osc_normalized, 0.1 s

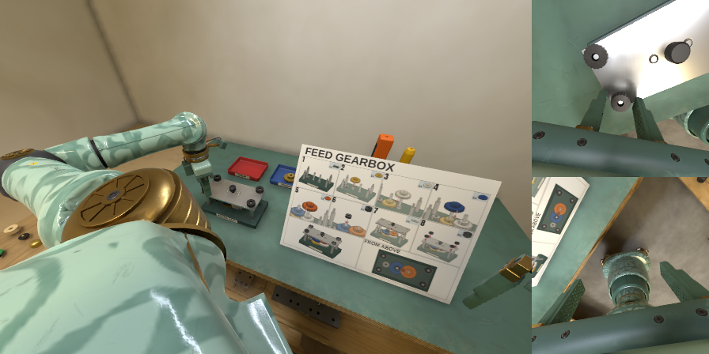R 411 -26 249, 0 0 -100, 0 -100 0, 110. L 179 584 97, 0 0 -100, 3 -100 0, 38. Base. Head 62 39. Camera 132 76 522, 37 69 -63, 88 -47 0

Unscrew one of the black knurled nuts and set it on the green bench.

[0.000, 0.000, 0.000, 0.000, 0.000, 0.000, -1.00, 0.000, 0.000, 0.000, 0.000, 0.000, 0.000, 0.31, 0.000, 0.000, 0.000, 0.000, 0.000]
